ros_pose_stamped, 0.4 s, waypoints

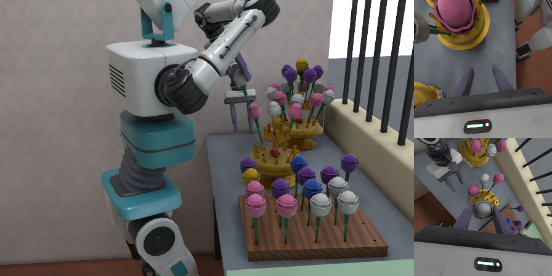R 396 63 393, 47 -12 -88, 33 -90 30, 53. L 479 179 142, -11 -40 -91, -96 27 -1, 54. Base. Camera -320 -1118 704, 41 84 -36, 89 -45 -3
right_pose: {position: {x: 0.3959, y: 0.0630, z: 0.3927}, orientation: {x: 0.948, y: 0.199, z: 0.222, w: 0.112}}
right_gripper: {position: 0.0526}
left_pose: {position: {x: 0.4787, y: 0.1794, z: 0.1416}, orientation: {x: 0.590, y: -0.779, z: 0.131, w: 0.168}}
left_gripper: {position: 0.0543}
base: {forward: 0.0000, left: 0.0000, turn_left: 0.000}

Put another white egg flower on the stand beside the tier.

right_pose: {position: {x: 0.3925, y: 0.0759, z: 0.2986}, orientation: {x: 0.907, y: 0.341, z: 0.223, w: 0.104}}
right_gripper: {position: 0.0489}
left_pose: {position: {x: 0.4788, y: 0.1793, z: 0.1416}, orientation: {x: 0.590, y: -0.779, z: 0.131, w: 0.168}}
base: {forward: -0.0002, left: 0.0000, turn_left: 0.000}
